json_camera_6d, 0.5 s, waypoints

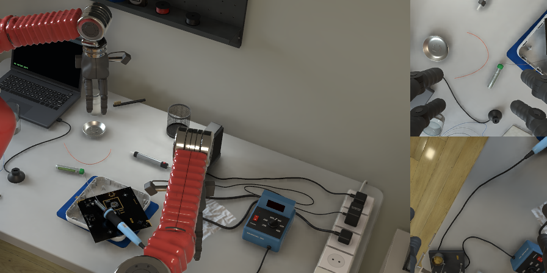R -44 197 1474, -9 75 65, -13 -66 74, 126, tips 18 -74 147, 18 74 147, -18 74 147, -18 -74 147. L -290 -104 1807, -10 74 67, 18 67 -72, 79, tips 18 51 147, 18 -44 145, -18 -44 145, -18 44 145. Camera 1351, 9 -75 -65
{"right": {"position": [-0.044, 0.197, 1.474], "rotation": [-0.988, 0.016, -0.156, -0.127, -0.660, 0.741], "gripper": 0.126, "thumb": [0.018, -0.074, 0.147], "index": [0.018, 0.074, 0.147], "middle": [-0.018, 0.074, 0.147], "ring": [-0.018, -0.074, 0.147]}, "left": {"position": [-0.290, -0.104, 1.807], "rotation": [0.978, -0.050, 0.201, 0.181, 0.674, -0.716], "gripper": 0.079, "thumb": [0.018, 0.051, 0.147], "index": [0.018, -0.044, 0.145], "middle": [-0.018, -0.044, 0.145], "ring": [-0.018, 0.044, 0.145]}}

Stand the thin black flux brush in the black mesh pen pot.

{"right": {"position": [-0.044, 0.197, 1.474], "rotation": [-0.988, 0.016, -0.155, -0.127, -0.659, 0.741], "gripper": 0.126, "thumb": [0.018, -0.074, 0.147], "index": [0.018, 0.074, 0.147], "middle": [-0.018, 0.074, 0.147], "ring": [-0.018, -0.074, 0.147]}, "left": {"position": [-0.277, -0.099, 1.871], "rotation": [0.967, -0.081, 0.240, 0.228, 0.691, -0.686], "gripper": 0.042, "thumb": [0.018, 0.033, 0.132], "index": [0.018, -0.023, 0.130], "middle": [-0.018, -0.023, 0.130], "ring": [-0.018, 0.023, 0.130]}}
